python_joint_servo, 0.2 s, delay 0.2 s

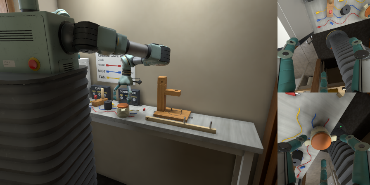R joints 71 51 -88 108 -126 103 41, 406 -252 956, -20 6 -98, -94 28 21, 99, tips 0 -58 147, 50 28 147, -50 29 147. L joints 105 34 -84 111 -116 123 -54, 432 135 1217, 0 0 -100, 0 -100 0, 142, tips 0 82 147, 71 -41 147, -71 -41 147. Torso joints 490. Base. Camera -590 -537 1296, 94 18 -28, 19 -98 -1
right.servo_j([1.238, 0.891, -1.533, 1.883, -2.196, 1.792, 0.714])
right.gripper.move(0.099)
right.move_thumb(0.000, -0.058, 0.147)
right.move_index(0.050, 0.028, 0.147)
right.move_middle(-0.050, 0.029, 0.147)
left.servo_j([1.828, 0.597, -1.459, 1.940, -2.021, 2.146, -0.935])
left.gripper.move(0.142)
left.move_thumb(0.000, 0.082, 0.147)
left.move_index(0.071, -0.041, 0.147)
left.move_middle(-0.071, -0.041, 0.147)
torso.move(0.490)
base.move(0.000, 0.000, 0.000)

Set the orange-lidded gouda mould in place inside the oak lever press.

right.servo_j([1.244, 0.861, -1.548, 1.884, -2.204, 1.795, 0.684])
right.gripper.move(0.100)
right.move_index(0.050, 0.029, 0.147)
base.move(0.000, 0.000, 0.001)
